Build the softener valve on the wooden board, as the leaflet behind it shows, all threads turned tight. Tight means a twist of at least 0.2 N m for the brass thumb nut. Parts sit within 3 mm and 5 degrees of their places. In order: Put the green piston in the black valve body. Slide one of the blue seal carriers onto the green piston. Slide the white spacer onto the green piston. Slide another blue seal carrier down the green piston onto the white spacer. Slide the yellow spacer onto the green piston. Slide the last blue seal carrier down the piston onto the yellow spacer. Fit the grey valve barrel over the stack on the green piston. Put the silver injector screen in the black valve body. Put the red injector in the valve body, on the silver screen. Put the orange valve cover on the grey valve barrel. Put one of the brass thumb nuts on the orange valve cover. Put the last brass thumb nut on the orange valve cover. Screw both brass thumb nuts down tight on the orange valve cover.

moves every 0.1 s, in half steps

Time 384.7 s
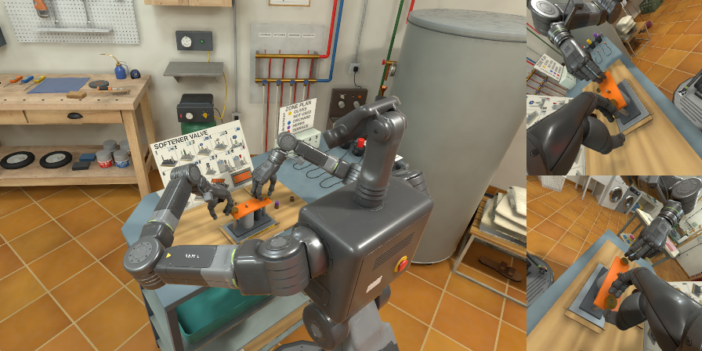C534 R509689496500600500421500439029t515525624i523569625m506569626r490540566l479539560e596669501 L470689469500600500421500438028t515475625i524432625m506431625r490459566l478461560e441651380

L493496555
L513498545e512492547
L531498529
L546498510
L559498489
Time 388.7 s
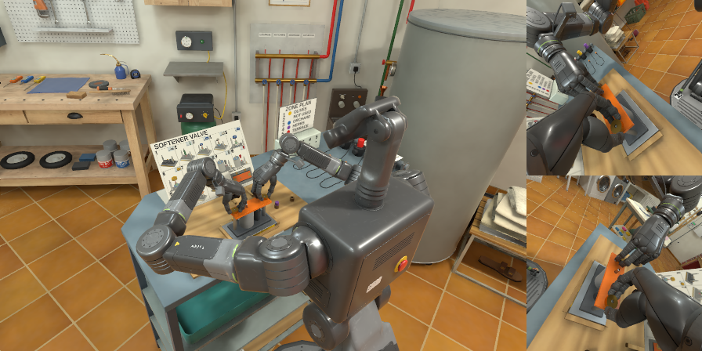C534 R509689496500600500410500456018t515530624i523563625m506564625r490540564l479539558e599670500 L482689475500600500410500457021t515472625i524436626m506436626r490459566l478461559e445652391

R501498498500592500500t504534484i498485494m499485492r500500497 L501498498500598500500t503471489i498511496m500512494r500500497l501500497
R500498497500598500500t504535484i498483494m499482492r500500497l501501497 L501498498500604500500t503469488i498511496m500513494l501500497
R500496497500598503500t503534485r500500497 L504498498500604500500t503465485i498515495m499515493r500500497l501500497e548472589
R498496499500596503500r500500497l500500498 L504496498499604502500t503464483i497516494m499516492r500500497l501500497
R500498500500596500500t504535484i497485494r500500497l500500498 L504496498499604502500t503465484m499515493e549442580
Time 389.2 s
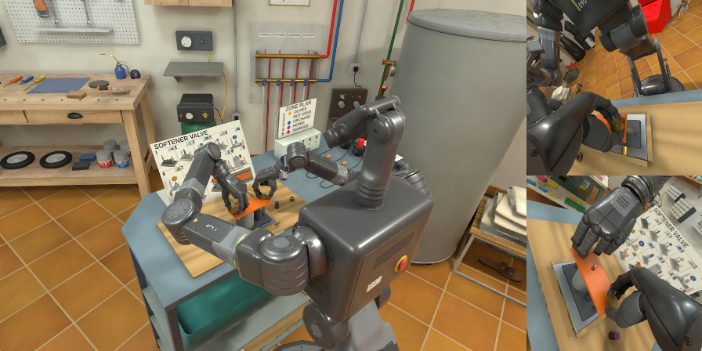C534 R509689496500600500407500537016t515531624i524562624m505563625r490540560l479540554e602676497 L482689475500600500410500544017t516469624i523437625m505438624r490460562l479461555e455647412

R500498500500598500500 L505496496499598502500t502467486i498514495m500514494r500500497l500500498e543428568
R500496500500598500500r500501497l500501498 L502496497500564500500t501469487i498513496m500512495l500500498
R501496498501592498500 L502496497500526500500t500471488i498512496m500511495r500499497l500499498
R501496498501562498500 Lt500474490i498510496m500510495r500499497e504490505
Rr499501499l500501499 Lt499477492i499509497m501508496l500499499
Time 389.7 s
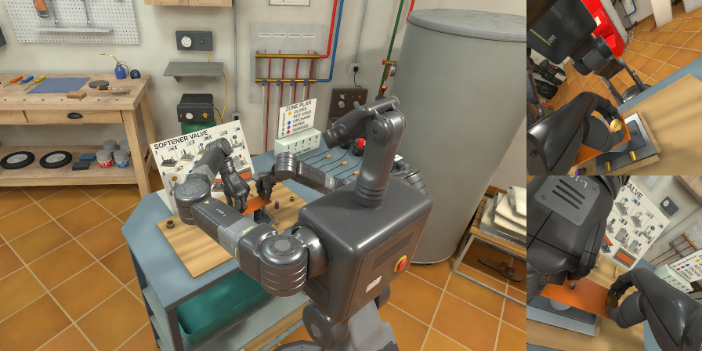C534 R509689496499600500452500588017t513531624i523562624m505564625r490541557l479541552e588680492 L482689475500600500433500575017t516469624i524437625m505438625r490459558l479460552e461638421

Lt499479493m501508497r500499498l500499499
Li499508498
Rm500482491r500502499 Lr500499499l500499499
Rt503519494i499492498m500491496r500501500 L502496497499498502500t499489497i499504499m500504498
R503496500501496498500t499500500i500500501m499500500r500499500 L502496497499496502500t501500500i500500499m500500499r500501501l500500501
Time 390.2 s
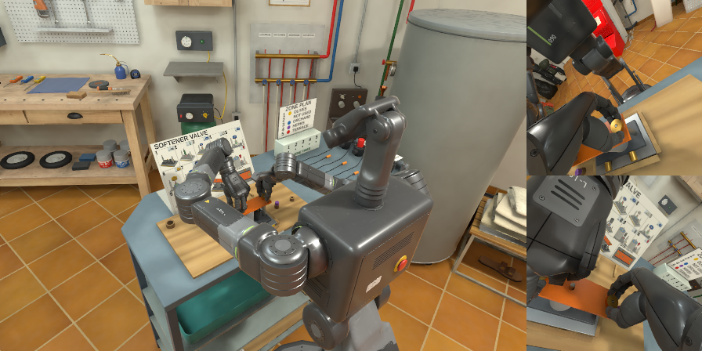C534 R509689496499600500453499588018t513530624i524562625m506564625r490543556l478541551e587680491 L482689475500600500433500574019t516470625i524436625m506437625r490458556l478459551e461637421

R503496500501494498500t500499500i500501500m499501500 L502496497500494500500t500501500i500499500m500499500l500501501e497490498
R503496500498494499500t500499500i500501500m500501500 L502496497500494500500t500501500i500498500m500499500e497488498
R503496500498494499500t500499499i500502499m500502499 L501496498500494500500t500501499i500498500m500498500e498490499
R503498500500494500500t500498500i500502500m500502500 L501498498500494500500t500501499i500497500m500497500e498498499
R501498498500472500500t500497499i499504499m500503500 L500498497502470501500t500502499m500497500e482504484
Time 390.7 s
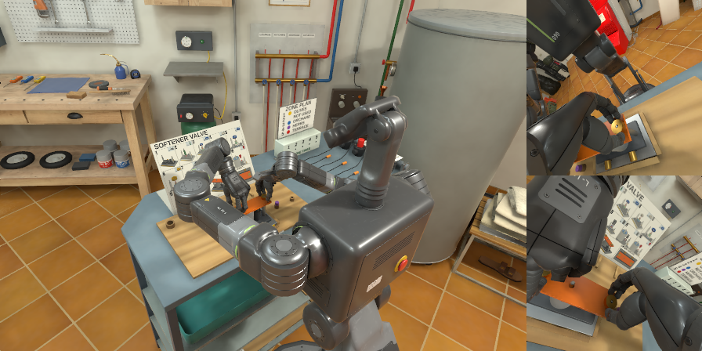C534 R509689496500600500447500585024t513527624i524565625m505567625r490541556l478541551e588679492 L483689475500600500428500570025t516474624i524433625m506434625r490459557l478460552e460635420

R501500498500430500500t500497500 L500498497502430501500t500502500i500499500
R501498498500400500500i500501500r500500502l500499501 L500498497500400500500m500499500
R501498498500388500500t501499501m501500500r500499504l501497503 L501498496500388500500m500499500r500500502l501501503
R500496497500386500500i500500501l500498505 L502498497500386500500t499500500i500499500r500501506e440510407
R500496497499384502500t502501500i500501501r500499506l500499503 L500498497501386498500m500499500
